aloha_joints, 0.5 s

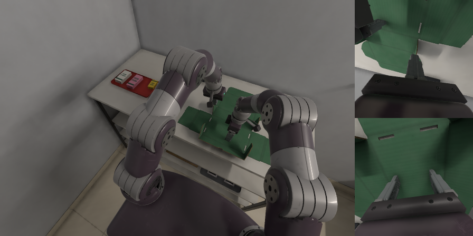R joints -22 49 12 81 0 38 -69, 498 -13 15, 0 0 -100, -100 -1 0, 78. L joints -5 33 18 83 14 29 -6, 576 120 108, 30 -14 -95, 1 99 -14, 0. Torso joints 673. Base. Head 29 54. Camera 4 35 719, 51 28 -81, 48 -88 0
[-0.085, 0.581, 0.310, 1.448, 0.236, 0.503, -0.098, 0.00, -0.382, 0.847, 0.216, 1.406, -0.001, 0.668, -1.199, 0.83, 0.673, 0.000, 0.000, 0.000, 0.499, 0.950]

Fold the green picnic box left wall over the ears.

[-0.081, 0.868, 0.277, 1.164, 0.248, 0.391, -0.112, 0.00, -0.385, 0.850, 0.234, 1.421, -0.013, 0.613, -1.180, 0.83, 0.672, 0.000, 0.000, 0.000, 0.499, 0.951]
